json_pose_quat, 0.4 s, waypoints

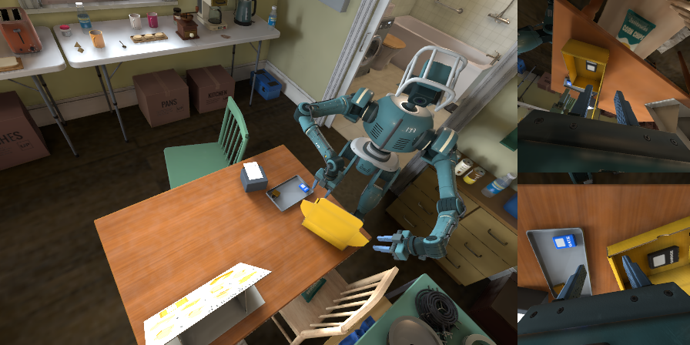R 445 -130 119, 1 1 -100, 10 99 1, 66. L 599 194 216, -6 -59 -81, 100 2 -9, 40. Base. Camera 1362 -53 1147, -59 -28 -76, -58 80 16
{"right": {"position": [0.445, -0.130, 0.119], "rotation": [0.007, 0.052, 0.999, 0.005], "gripper": 0.066}, "left": {"position": [0.599, 0.194, 0.216], "rotation": [0.192, 0.656, 0.687, -0.245], "gripper": 0.040}, "base": [0.000, 0.000, 0.000]}

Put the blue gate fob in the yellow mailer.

{"right": {"position": [0.398, -0.215, 0.087], "rotation": [0.002, 0.088, 0.996, 0.003]}}
